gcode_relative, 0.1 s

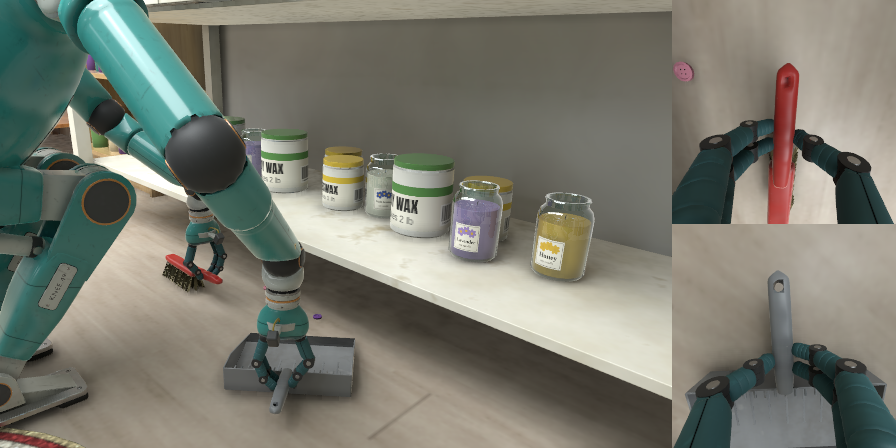R 351 -415 60, -5 -4 -100, -65 76 1, 16, tips 0 -18 145, 12 16 146, -12 16 147. L 489 64 72, 3 3 -100, -100 3 -3, 16, tips 0 17 145, 12 -17 146, -12 -17 147. Camera -159 -1048 628, 67 67 -32, 71 -71 2

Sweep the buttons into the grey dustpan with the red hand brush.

T1 G91 G1 X0.0 Y0.0 Z0.0 A0.0 B0.0 C0.0 S1.7
T2 G91 G1 X1.8 Y-4.2 Z0.2 A1.4 B-0.3 C-6.4 S1.9
